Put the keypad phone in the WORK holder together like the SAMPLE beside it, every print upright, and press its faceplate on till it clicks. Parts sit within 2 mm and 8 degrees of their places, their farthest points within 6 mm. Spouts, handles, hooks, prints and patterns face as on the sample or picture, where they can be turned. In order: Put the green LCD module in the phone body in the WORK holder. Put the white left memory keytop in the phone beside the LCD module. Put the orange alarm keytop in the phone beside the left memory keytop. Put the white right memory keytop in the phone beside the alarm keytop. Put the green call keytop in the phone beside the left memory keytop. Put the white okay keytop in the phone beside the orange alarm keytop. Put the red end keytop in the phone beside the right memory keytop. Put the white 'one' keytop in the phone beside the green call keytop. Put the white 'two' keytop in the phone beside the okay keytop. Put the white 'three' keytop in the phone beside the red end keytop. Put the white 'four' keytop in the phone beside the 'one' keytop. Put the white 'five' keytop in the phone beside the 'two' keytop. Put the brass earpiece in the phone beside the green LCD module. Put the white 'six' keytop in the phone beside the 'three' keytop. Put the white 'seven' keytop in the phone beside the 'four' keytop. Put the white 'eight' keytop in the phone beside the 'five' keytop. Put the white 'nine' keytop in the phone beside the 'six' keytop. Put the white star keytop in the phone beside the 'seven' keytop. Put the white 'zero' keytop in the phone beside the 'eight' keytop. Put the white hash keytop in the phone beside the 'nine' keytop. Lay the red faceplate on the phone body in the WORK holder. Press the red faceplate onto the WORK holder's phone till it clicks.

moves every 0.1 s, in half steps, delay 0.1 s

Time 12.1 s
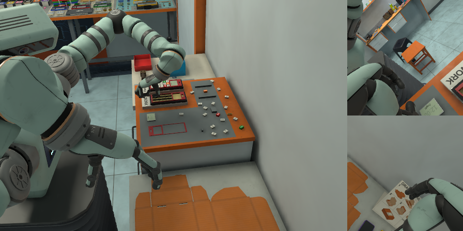C537 R478590330500600500600500502081t513490603i518589604m503590605e406591296 L471665497499600507599500513018t514482590i514439590m505463561e442604540

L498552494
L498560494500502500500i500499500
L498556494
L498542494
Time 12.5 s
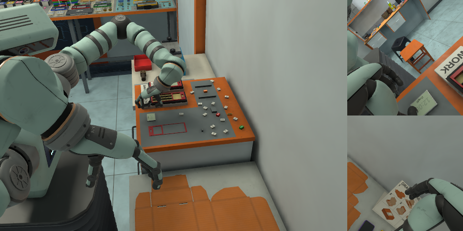C537 R478590330500600500600500502081t513490603i518589604m503590605e406591296 L471677495498600507599501512027t513488590i513433591m505463562e446609540

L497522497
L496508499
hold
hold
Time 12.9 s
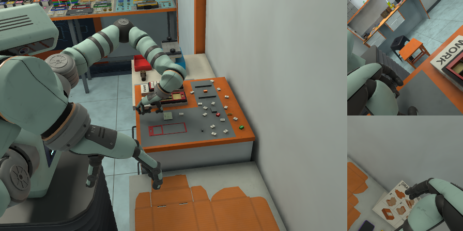C537 R478590330500600500600500502081t513490603i518589604m503590605e406591296 L471682495499600507599501512027t513488590i513433591m505463562e447613539

hold
L500492500t500499500i500501500
L504484501t500493499i501508498m500500499
L511472503t500499500i500502500m500501500
L519464503500502500500t500493499i501507498m500500499
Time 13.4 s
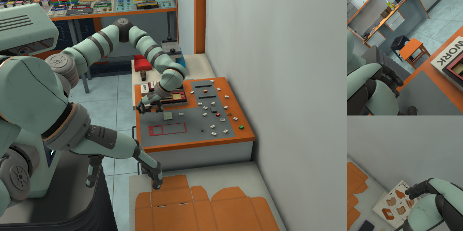C537 R478590330500600500600500502081t513490603i518589604m503590605e406591296 L471680495499600507599500512025t513486590i513435591m505463562e447612539

L532468504t500501501i500498501m500500501
L541480506500502500500
L543500507502504499500
L541518508501504498500t500502500
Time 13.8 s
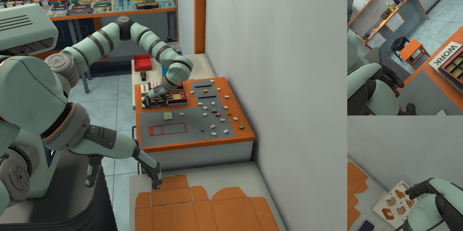C537 R478590330500600500600500502081t513490603i518589604m503590605e406591296 L478674496499600506599501511021t513484590i514437591m505463562e450609536

L535526505
L524528504499502498500
L513520503
L504510501
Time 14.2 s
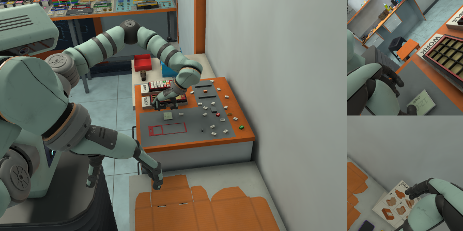C537 R478590330500600500600500502081t513490603i518589604m503590605e406591296 L486680497499600507600500509023t513485590i514436591m505463563e455612532

hold
L498498501
hold
hold
L498504501
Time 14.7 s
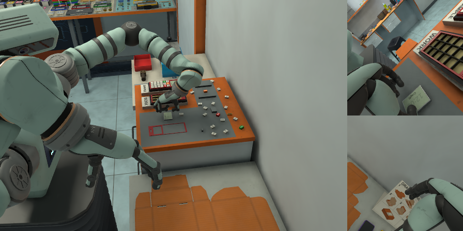C537 R478590330500600500600500502081t513490603i518589604m503590605e406591296 L487682497500600507600500509023t513485590i514436591m505463563e456613531

L499512502
L499514502
L498514501
L498512501
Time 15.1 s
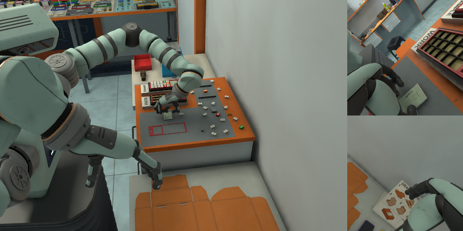C537 R478590330500600500600500502081t513490603i518589604m503590605e406591296 L487684497500600507600500509023t513485590i514436591m505463563e456614531

L499508502
hold
L496500501
hold
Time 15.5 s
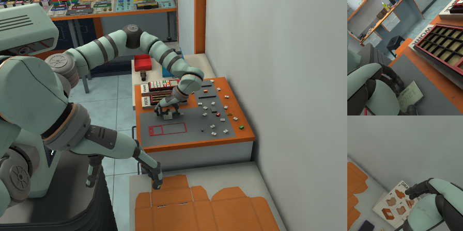C537 R478590330500600500600500502081t513490603i518589604m503590605e406591296 L488686497500600507600500509023t513485590i514436591m505463563e456616531

L498498501
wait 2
Lt500498500i500503500
Lt500496500i500505500
hold
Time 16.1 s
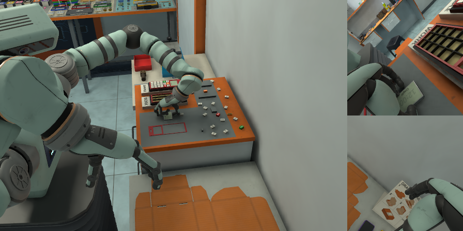C537 R478590330500600500600500502081t513490603i518589604m503590605e406591296 L487687497500600507600500509022t513485590i514437591m505463563e456616531

Lt501497500i501505500
Li501505500
Lt500501500i500501500
Lt500500499i500502499m500500498
Lm500500497
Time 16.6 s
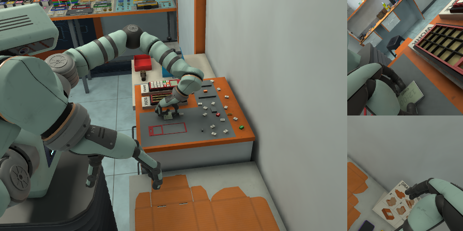C537 R478590330500600500600500502081t513490603i518589604m503590605e406591296 L487687497500600507600500509018t514483591i514442592m505463563e456616531

Lt500497499i500503499
L499494502m500500497
L500490506t500498500
L502480516m500500498
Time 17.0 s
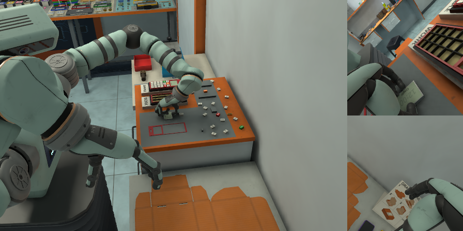C537 R478590330500600500600500502081t513490603i518589604m503590605e406591296 L488686497500600507600500509017t514482591i514441592m505463560e456616531

L507468525
L512458538502498499500
L516454552
L518460561502498501500
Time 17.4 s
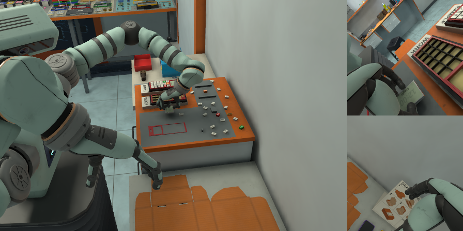C537 R478590330500600500600500502081t513490603i518589604m503590605e406591296 L489680503500600507600499509017t514482591i514441592m505463558e455612532

L521470565502498501500
L521484563502498499500
L519500555502498499500
L513514542502498499500
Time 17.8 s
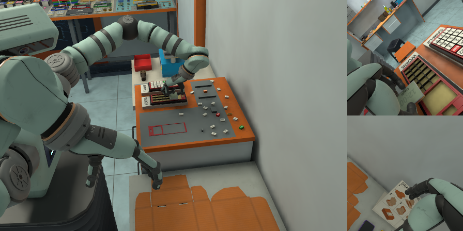C537 R478590330500600500600500502081t513490603i518589604m503590605e406591296 L494674516499600508599500511017t514482591i514441592m505463558e453607533

L508520531
L505516517
L500508508
hold
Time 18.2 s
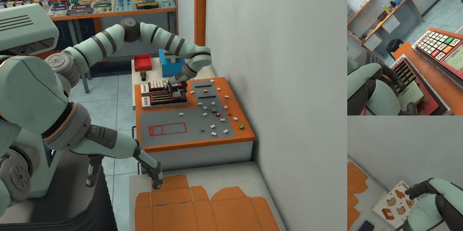C537 R478590330500600500600500502081t513490603i518589604m503590605e406591296 L497678524499600508599500512017t514482591i514441592m505463558e454610532

hold
hold
L500498500500502500500
L502500499500504500500
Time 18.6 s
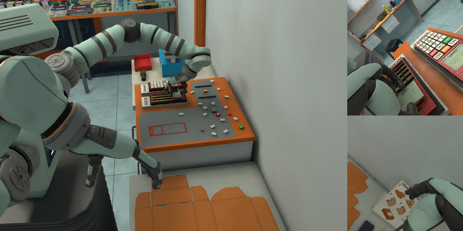C537 R478590330500600500600500502081t513490603i518589604m503590605e406591296 L497679524499600509599500512017t514482591i514441592m505463558e454610532

hold
L498500501
L498502501
L498502499t499498499
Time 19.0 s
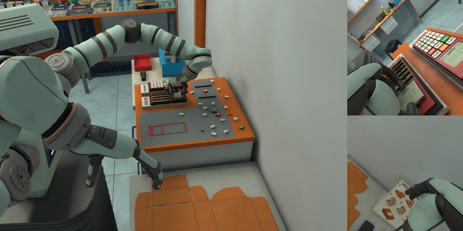C537 R478590330500600500600500502081t513490603i518589604m503590605e406591296 L497679524499600509599500510017t514482591i514441592m505463558e455610531

L498502499
L498502501
hold
hold
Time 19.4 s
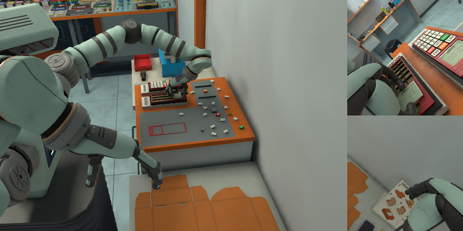C537 R478590330500600500600500502081t513490603i518589604m503590605e406591296 L497680524499600509599500510017t514482591i514441592m505463558e455611531

L496498501t499499500i500502500
L496496501t500500501i500501500
L498496501t500501500i500499500
L498494501t500502500i500498500
L498490494500502500500t500503500i500497500
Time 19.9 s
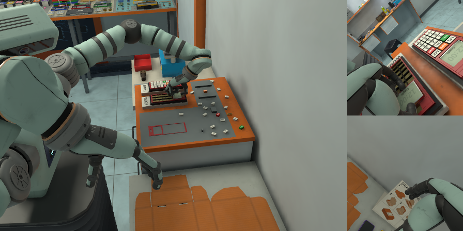C537 R478590330500600500600500502081t513490603i518589604m503590605e406591296 L497680524499600509599500510017t513482591i514441592m505463558e455611531

L498482486500504500500t500503500i500496500m500500502
L502472468498506501500m500500503
L505470447498510499500m500500504
L507484426498514499500t500500499
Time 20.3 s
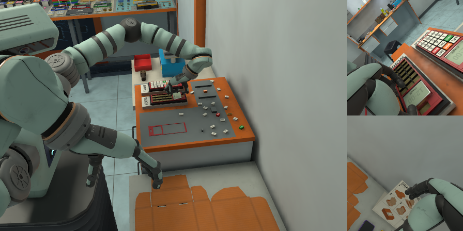C537 R478590330500600500600500502081t513490603i518589604m503590605e406591296 L498677520499600508600500507022t513485591i514437592m505463559e456609530

L509504415496516501500
L508520421496514501500
L506528436496512501500i500500499
L502524462
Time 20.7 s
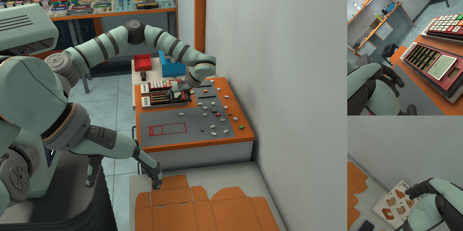C537 R478590330500600500600500502081t513490603i518589604m503590605e406591296 L500677503500600506600500496023t514485590i514436592m505463562e461609524

L500512484499502498500
L498504494499502498500
hold
hold
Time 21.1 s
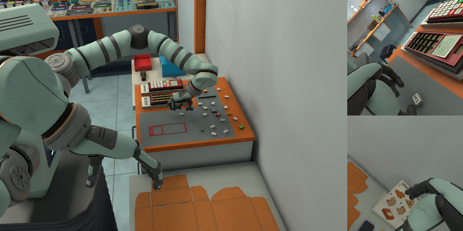C537 R478590330500600500600500502081t513490603i518589604m503590605e406591296 L501681497501600506600500493023t514485590i514436591m505463562e464612521

hold
L496492507500498500500
L494484516498496501500
L493474535498492501500
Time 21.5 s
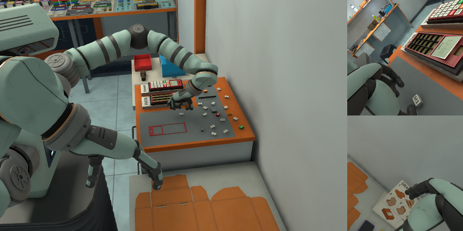C537 R478591330500600500600500502081t513490603i518589604m503590605e406591296 L501680498500600505600500494023t514485590i514436591m505463562e463612521

L490466556498488499500
L487474576496484499500
L486490588494482502500
L487508582496484501500
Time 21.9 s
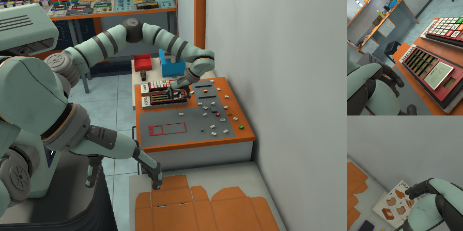C537 R478590330500600500600500502081t513490603i518589604m503590605e406591296 L499675512500600502600500504023t513485590i514436591m505463562e458608528

L488518565498486499500
L492516541
L495508520500496500500
L495500505500498500500
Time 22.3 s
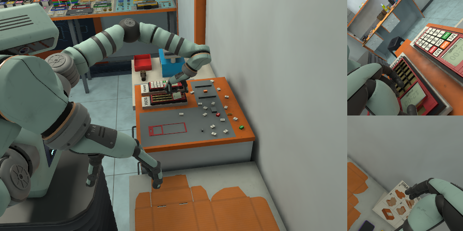C537 R478590330500600500600500502081t513490603i518589604m503590605e406591296 L497679524500600500599500512023t513485590i514436591m505463562e454610533

L496498501
hold
hold
L498502499
L498504499
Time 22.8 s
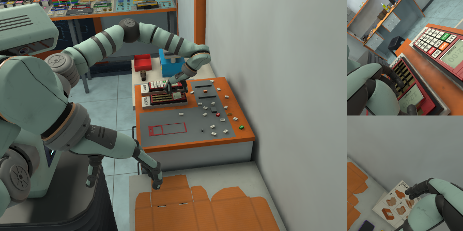C537 R478590330500600500600500502081t513490603i518589604m503590605e406591296 L497679524500600500599500513023t513485590i514436591m505463562e453611533

L498504499
L496502499
L494500500
L494498500
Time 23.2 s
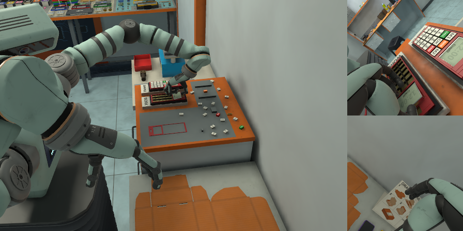C537 R478590330500600500600500502081t513490603i518589604m503590605e406591296 L497680524500600500599500513023t513485590i514436591m505463562e453611533

hold
L496498501
L496498501
hold
hold
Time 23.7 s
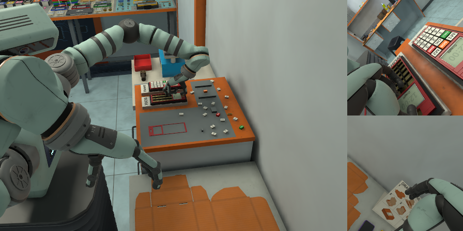C537 R478590330500600500600500502081t513490603i518589604m503590605e406591296 L496680524500600500599500513023t513485590i514436591m505463562e453611534

L498490494500502500500t500496500i500505500
L500482485
L503472466502506499500
L506468445504512501500t500498500i500503500
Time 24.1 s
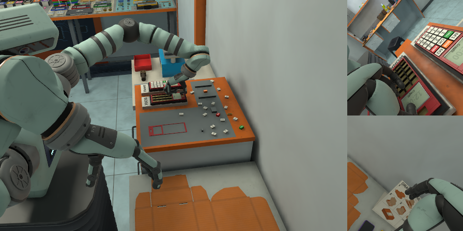C537 R478590330500600500600500502081t513490603i518589604m503590605e406591296 L496678522500600500599500511018t514482590i514440591m505463562e453610533

L511482425504516501500t500498500
L514504413504518501500t501498500
L512522420504516499500t500499500i500502500
L510530437502514499500i500500501
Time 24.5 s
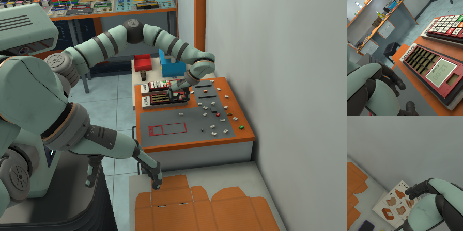C537 R478590330500600500600500502081t513490603i518589604m503590605e406591296 L499677505500600504600500499014t514480590i514443591m505463562e459609527

L504522462500508500500t500499500i500501500
L502510483500504500500i500499500
L498504494
hold
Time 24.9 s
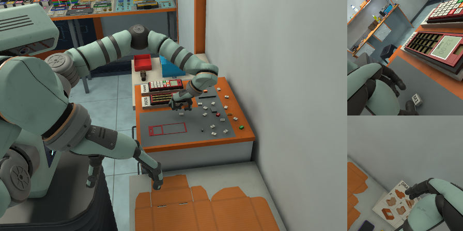C537 R478590330500600500600500502081t513490603i518589604m503590605e406591296 L501681497500600505600501493013t514479590i514443591m505463562e464612521

hold
hold
L496504501
L496510501
L496514501
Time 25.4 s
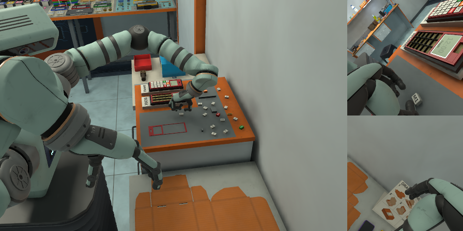C537 R478590330500600500600500502081t513490603i518589604m503590605e406591296 L501682497500600505600500493013t514479590i514442591m505463562e464613521

L499514502
L499512502
L498508501
hold
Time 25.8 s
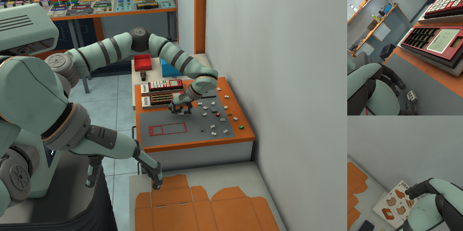C537 R478590330500600500600500502081t513490603i518589604m503590605e406591296 L501685498500600505600500493013t514479590i514442591m505463562e464615521

L498500501
hold
hold
hold
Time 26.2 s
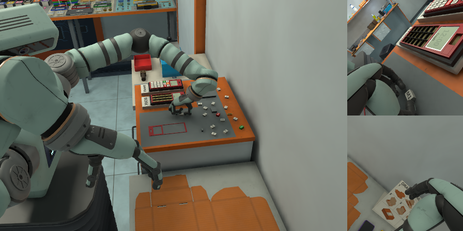C537 R478590330500600500600500502081t513490603i518589604m503590605e406591296 L501686497500600505600500493013t514479590i514442591m505463562e464616520

Lt501495500i501505500
hold
Li500505500
Lt500498500i500505500
Li500505500
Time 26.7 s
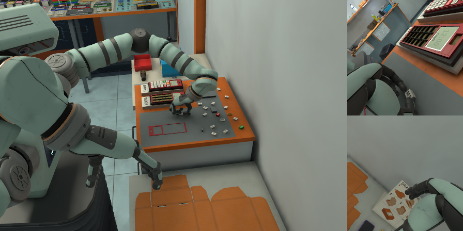C537 R478590330500600500600500502081t513490603i518589604m503590605e406591296 L501686497500600505600500493006t515474590i515447592m505463562e464615520

Lt500499500i501505500
Lt500502500i500501500
Lt500500499i500501499m500500499
L497496503499502498500t500499499m500500497
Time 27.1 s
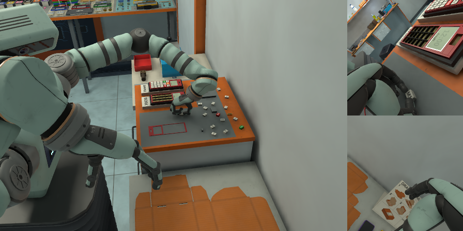C537 R478590330500600500600500502081t513490603i518589604m503590605e406591296 L501686497500600505600500493005t515475591i515450592m505463562e464615520

L495492505499506498500t500497499i500503499
L491482515500518500500m500500497
L487468530502536499500
L480456542502554499500
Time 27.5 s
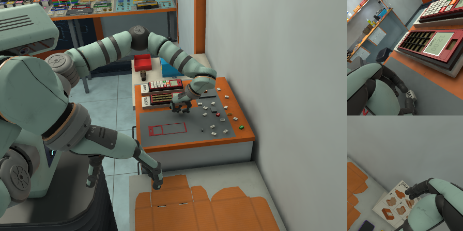C537 R478590330500600500600500502081t513490603i518589604m503590605e406591296 L500684500501600505598500483005t514475590i515450592m505463559e464613521

L476452552502568501500m500500499
L474458559504574499500
L475470562504576499500
L475484562502578499500
